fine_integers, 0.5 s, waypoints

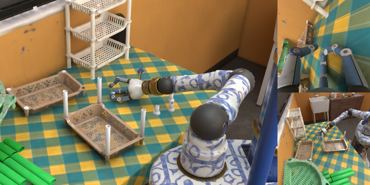R 299 -576 23, 82 -43 -38, -34 18 -92, 24, tips 0 -26 147, 15 8 147, -16 7 147. Camera 444 1074 1119, -13 -82 -55, -99 11 6
29878,-57563,2339,-11502,19012,-12702,2436,0,-2610,14672,1500,840,14695,-1561,734,14651

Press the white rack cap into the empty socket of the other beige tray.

29874,-57578,2113,-11589,19085,-12656,1044,0,-2650,14676,919,792,14520,-903,672,14397
